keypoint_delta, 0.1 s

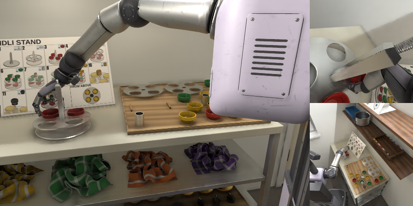R -354 337 807, 0 100 0, -97 0 -25, 55, tips 13 7 104, 19 74 105, 5 74 105, -8 34 52. Base. Camera 384, 0 35 94, 100 0 0

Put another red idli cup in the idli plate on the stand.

R500499500495500499504500501t500501500i500499500m500499500r500500501 B500500500
